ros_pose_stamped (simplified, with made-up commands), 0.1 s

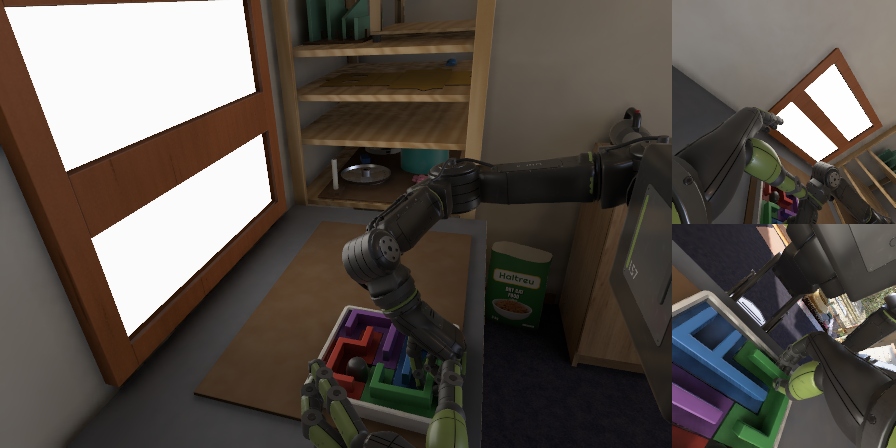R 355 70 52, 5 20 -98, -100 -3 -6, 8, tips 15 33 125, 23 56 125, 7 55 125, -10 43 56, -22 42 51. L 379 283 283, 36 -93 -4, -93 -36 -8, 96, tips 15 12 123, 21 -106 124, 4 -106 125, -13 -107 122, -28 -104 102. Base. Camera 321 544 570, 30 -84 -46, -95 -31 -6
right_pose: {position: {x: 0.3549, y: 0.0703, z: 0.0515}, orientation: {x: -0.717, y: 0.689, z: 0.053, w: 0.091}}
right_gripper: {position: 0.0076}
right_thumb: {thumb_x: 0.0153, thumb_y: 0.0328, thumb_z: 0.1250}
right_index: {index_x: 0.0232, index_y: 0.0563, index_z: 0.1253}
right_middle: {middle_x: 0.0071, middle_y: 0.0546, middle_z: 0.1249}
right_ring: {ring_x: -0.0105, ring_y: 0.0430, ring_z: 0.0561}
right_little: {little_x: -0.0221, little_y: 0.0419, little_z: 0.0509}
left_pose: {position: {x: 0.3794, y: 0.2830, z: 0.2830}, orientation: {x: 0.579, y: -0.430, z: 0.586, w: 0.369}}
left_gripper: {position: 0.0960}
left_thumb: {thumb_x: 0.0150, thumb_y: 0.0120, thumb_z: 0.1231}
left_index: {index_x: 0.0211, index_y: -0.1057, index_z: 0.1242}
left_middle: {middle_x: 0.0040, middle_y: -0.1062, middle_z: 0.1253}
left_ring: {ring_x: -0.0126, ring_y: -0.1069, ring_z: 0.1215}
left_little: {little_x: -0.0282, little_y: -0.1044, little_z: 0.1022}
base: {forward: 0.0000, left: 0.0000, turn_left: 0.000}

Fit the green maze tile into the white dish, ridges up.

right_pose: {position: {x: 0.3546, y: 0.0703, z: 0.0465}, orientation: {x: -0.717, y: 0.689, z: 0.052, w: 0.092}}
right_gripper: {position: 0.0000}
right_thumb: {thumb_x: 0.0143, thumb_y: 0.0454, thumb_z: 0.1214}
right_index: {index_x: 0.0227, index_y: 0.0523, index_z: 0.1235}
right_middle: {middle_x: 0.0061, middle_y: 0.0472, middle_z: 0.1213}
right_ring: {ring_x: -0.0107, ring_y: 0.0432, ring_z: 0.0561}
right_little: {little_x: -0.0218, little_y: 0.0419, little_z: 0.0508}
left_pose: {position: {x: 0.3793, y: 0.2828, z: 0.2831}, orientation: {x: 0.579, y: -0.431, z: 0.586, w: 0.369}}
